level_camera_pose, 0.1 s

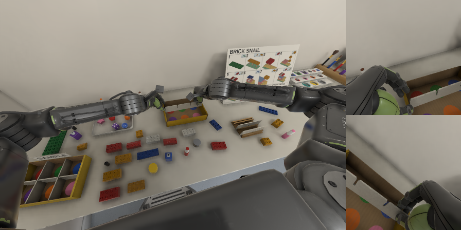R 132 443 441, 3 99 12, -24 -11 97, 0, tips 16 41 124, 24 53 125, 6 53 125, -10 43 56, -22 42 50. L -52 424 397, 49 86 17, 24 6 -97, 21, tips 15 -29 125, 23 -65 125, 7 -65 125, -10 -40 66, -22 -39 60. Base. Head -15 51. Camera 518, 0 78 62, 100 0 0
R533611360503599512476489597000t500500500i500500500m500500500r500500500l500500500 L487606349549586517524506403021t500500500i500500500m500500500r500500500l500500500 B500500500 E500500

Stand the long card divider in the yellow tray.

R533612360502599512476489597000t503519492i497488495m499489494l501499501 Lm500501500
